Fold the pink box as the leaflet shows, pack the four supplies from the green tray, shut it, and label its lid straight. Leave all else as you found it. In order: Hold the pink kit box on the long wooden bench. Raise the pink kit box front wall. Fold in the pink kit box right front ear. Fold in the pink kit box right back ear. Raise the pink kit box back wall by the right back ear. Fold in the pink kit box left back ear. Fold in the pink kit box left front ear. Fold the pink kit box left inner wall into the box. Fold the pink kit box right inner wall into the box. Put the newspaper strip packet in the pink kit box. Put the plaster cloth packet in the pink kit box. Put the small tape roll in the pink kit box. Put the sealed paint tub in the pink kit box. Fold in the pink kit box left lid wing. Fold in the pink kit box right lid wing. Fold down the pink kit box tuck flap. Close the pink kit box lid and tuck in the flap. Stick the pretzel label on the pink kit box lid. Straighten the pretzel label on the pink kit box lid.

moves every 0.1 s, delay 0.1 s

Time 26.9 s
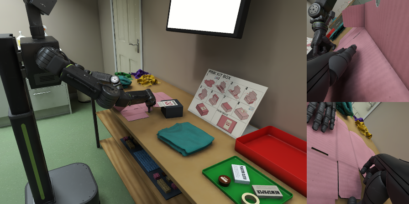C523 R493653575506597525504475597033t512508592i513569591m505537562r492534555l482533550e447595487 L445662604513598484444520580026t547413562i523380581m504370584r485379582l466396570e357606635

R497486505 Li499506507
R496484506
R496482507t504503499
R495481510 Li499506506
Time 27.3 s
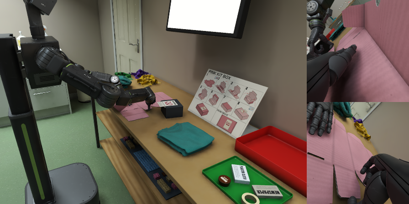C523 R493649576507596525503474597032t511508592i513569591m505537562r492534555l482533550e448594486 L444662605513598484444520580026t547413562i523379581m504370584r486379582l466396570e356606635

R493480513e507488500
R492480515t504503498 Lm506529521
R492483515 Lr501508507
R493489512
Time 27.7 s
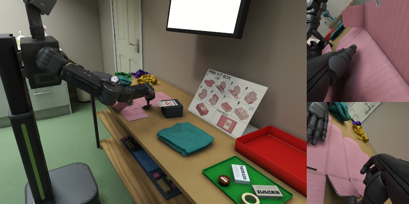C523 R491642578507596526503474597031t512510591i513569591m505537562r492534555l482533550e450591485 L444662604513598484444520580026t547413562i523380581m504370584r486379582l466396570e357606635

R498499503499497501500
R503509494498493502500t503500500 Lr501508508
R507517488497488504500t503498500 Lm505529521r501507507
R507521486497486505500 Li498506506
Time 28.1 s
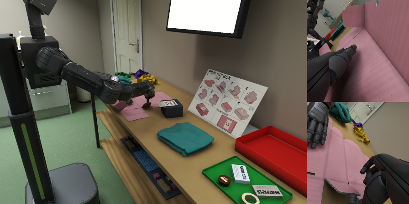C523 R491642579505597524500476597029t514512590i513569591m505537562r492534555l482533550e450589486 L444662604513598484444520580026t547413562i523380581m504370584r486379582l466396570e357606635

R505527489497488504500t501498500 Lr500508508
R503530492498492502500t499498500
R501525496498496501500t497499500
hold
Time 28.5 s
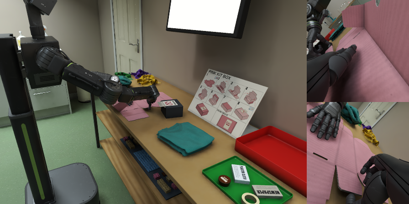C523 R493650575498598522489478597031t515509591i513569591m505537562r492534555l482533550e449592492 L444662604513598484444520580026t547413562i522380581m504370584r485379582l466396570e357606635

hold
Lr501507508
hold
hold
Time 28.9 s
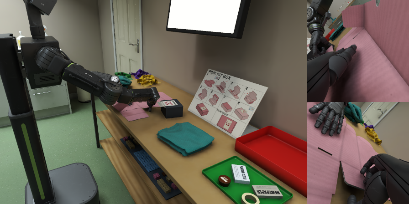C523 R493652575498598521488479597031t513509591i513569591m505537562r492534555l482533550e449594494 L444662605513598484444520580026t547413562i522380581m504370584r485378582l466396570e357606635

Lr501507507
hold
R501500500 Lr501506506
Lr501507507
R501500500
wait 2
R495500510500499500500 Lr500507506
R491498519
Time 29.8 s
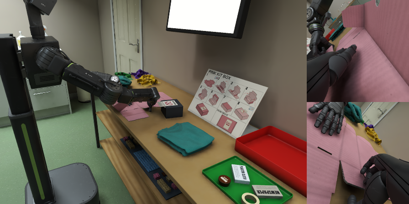C523 R493652575498598521488479597031t513509591i513569591m505537562r492534555l482533550e449593494 L444662605513598484444520580026t547413562i522379581m504370584r485378582l466396570e357606635

R487491526498499500500
R486482529495499499500 Lr501507507
R485476531493499499500 Li499506507r501508508
R483474534492500499500e510480518
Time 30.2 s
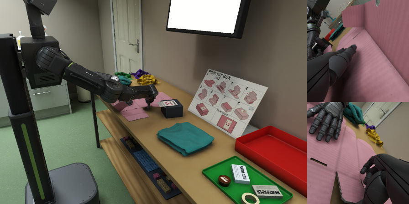C523 R489649582498598518487482598032t513509591i513569591m505537562r492534555l482533550e449593497 L444662604513598484444520580026t547413562i522379581m504370584r485379582l466396570e357606635

R480482539493500499500
R479490542 Li499505505
R480503540 Li499505506
R481512538499500500500 Li499505505
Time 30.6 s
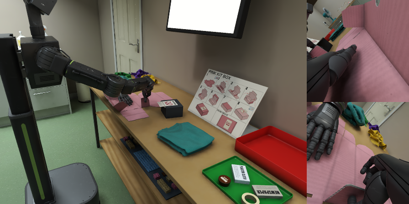C523 R483644593499599511487489598032t513509591i513569591m505537562r492534555l482533550e451588503 L444662605513598484444520580026t547413562i522379581m504370584r485379582l466396570e357606635

R484520531
R487523524 Li499506507r501507508
R492519514t500500501 Li499505506
R497509505 Li499505505r501506507
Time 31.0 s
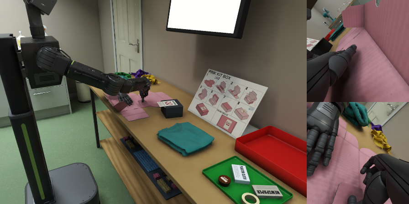C523 R479650602499599510487490599031t513509591i513569591m505537562r492534555l482533550e448590513 L444662605513598484444520580026t547413562i522380582m504370584r485379582l466396570e357606635

R504490492
R511474478 Lr501507507
R518467464500499500500e517483462 Lr501508508
R521468456499498500500 Li499505505
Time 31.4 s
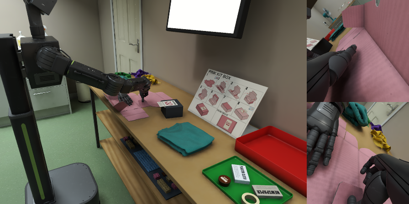C523 R480647600499599511487489599032t513509592i513569591m505537562r492534555l482533550e448590512 L444662605513598484444520580026t547413562i522380582m504370584r485378582l466396570e357606635

R516471457497494500500t500500499 Li499505504r501507507
R508472463495490499500
R500472471492485499500 Li500505504
R495473477491483498500 Li500504503r500506505
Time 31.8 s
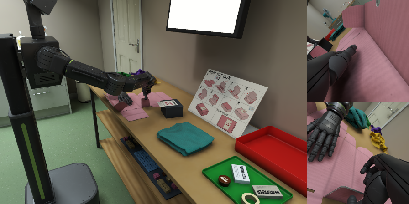C523 R485637587500600508481492598031t513509591i513569591m505537562r492534555l482533550e453584501 L444662605513598484444520580025t547413562i522380582m504370585r485379583l466396570e357606635

R495480484493486499500 Li500503502
R496488492 Li500502501m505528521
Li500502500r501507506
R499498499 Li500501500r501506506
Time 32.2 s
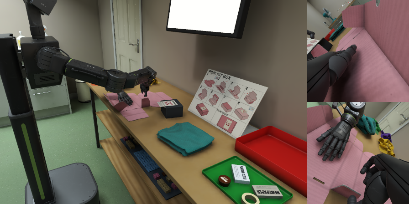C523 R483632582500600501467499595031t513509591i513569591m505537562r492534555l482533550e455580498 L444662605512598484444520580026t547413562i523379581m504370584r485379582l466396570e357606635

R500499500499499500500 Li500501499r501505506
R500500500 Li500502500r500505506
Li500502502r500506507
Lr500507508
